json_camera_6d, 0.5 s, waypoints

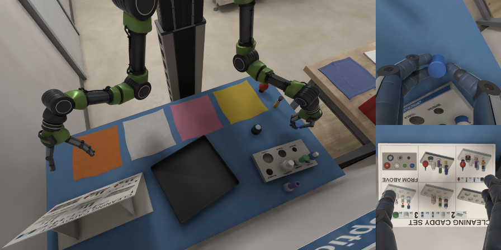R -457 137 713, 23 84 49, 90 -38 23, 126, tips 0 -75 146, 12 74 147, -12 74 147. L 586 2 963, 3 47 88, 92 33 -21, 18, tips 0 18 145, 12 -17 147, -12 -17 146. Base. Camera 1738, -3 -47 -88
{"right": {"position": [-0.457, 0.137, 0.713], "rotation": [-0.379, -0.386, 0.841, 0.896, -0.380, 0.229], "gripper": 0.126, "thumb": [0.000, -0.075, 0.146], "index": [0.012, 0.074, 0.147], "middle": [-0.012, 0.074, 0.147]}, "left": {"position": [0.586, 0.002, 0.963], "rotation": [0.396, -0.816, 0.421, 0.918, 0.335, -0.214], "gripper": 0.018, "thumb": [0.000, 0.018, 0.145], "index": [0.012, -0.017, 0.147], "middle": [-0.012, -0.017, 0.146]}, "base": [0.000, 0.000, 0.000]}

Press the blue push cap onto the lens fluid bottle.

{"right": {"position": [-0.457, 0.137, 0.713], "rotation": [-0.379, -0.386, 0.841, 0.896, -0.381, 0.229], "gripper": 0.126, "thumb": [0.000, -0.075, 0.146], "index": [0.012, 0.074, 0.147], "middle": [-0.012, 0.074, 0.147]}, "left": {"position": [0.585, -0.030, 0.877], "rotation": [0.396, -0.816, 0.421, 0.918, 0.335, -0.213], "gripper": 0.003, "thumb": [0.000, 0.011, 0.143], "index": [0.012, -0.012, 0.145], "middle": [-0.012, -0.011, 0.144]}, "base": [0.000, 0.000, 0.000]}
